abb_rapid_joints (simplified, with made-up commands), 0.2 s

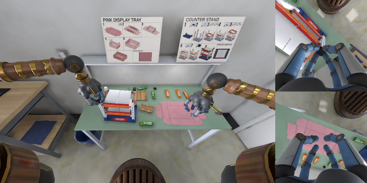R joints 84 90 -94 133 87 -88 -16, 475 -399 187, 0 0 -100, 42 91 0, 32, tips 0 -26 179, 26 0 179, 0 26 179, -26 0 179. L joints 70 102 -89 131 101 -78 57, 512 273 262, 2 -8 -100, -100 7 -3, 21, tips 0 20 178, 21 1 179, 1 -21 179, -20 0 177. Torso joints 318. Base. Head 0 46. Camera 114 -1 764, 70 0 -72, 0 -100 0
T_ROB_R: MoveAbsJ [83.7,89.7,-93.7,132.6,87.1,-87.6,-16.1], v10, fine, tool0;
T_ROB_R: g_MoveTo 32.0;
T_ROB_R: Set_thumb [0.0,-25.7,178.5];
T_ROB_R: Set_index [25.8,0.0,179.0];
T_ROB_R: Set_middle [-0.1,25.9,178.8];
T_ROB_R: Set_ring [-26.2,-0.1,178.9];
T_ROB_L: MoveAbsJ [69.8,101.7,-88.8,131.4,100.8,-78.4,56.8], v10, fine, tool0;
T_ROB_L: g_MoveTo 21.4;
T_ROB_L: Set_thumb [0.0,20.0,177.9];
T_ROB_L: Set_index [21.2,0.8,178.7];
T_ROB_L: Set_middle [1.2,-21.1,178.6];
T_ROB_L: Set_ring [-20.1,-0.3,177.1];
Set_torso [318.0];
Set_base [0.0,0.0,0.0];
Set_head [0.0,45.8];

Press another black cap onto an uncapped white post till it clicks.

T_ROB_R: MoveAbsJ [83.6,89.7,-93.6,132.5,87.2,-87.6,-16.1], v10, fine, tool0;
T_ROB_R: g_MoveTo 31.9;
T_ROB_R: Set_thumb [0.0,-25.9,178.6];
T_ROB_R: Set_index [25.6,0.0,179.0];
T_ROB_R: Set_middle [-0.1,25.8,178.8];
T_ROB_R: Set_ring [-25.5,0.0,178.8];
T_ROB_L: MoveAbsJ [69.9,101.4,-89.3,131.5,100.3,-78.2,56.8], v10, fine, tool0;
T_ROB_L: g_MoveTo 6.4;
T_ROB_L: Set_thumb [0.0,8.7,171.6];
T_ROB_L: Set_index [4.3,0.4,168.9];
T_ROB_L: Set_middle [-0.5,-3.5,169.1];
T_ROB_L: Set_ring [-5.6,1.9,169.7];
Set_base [-0.1,0.0,0.0];
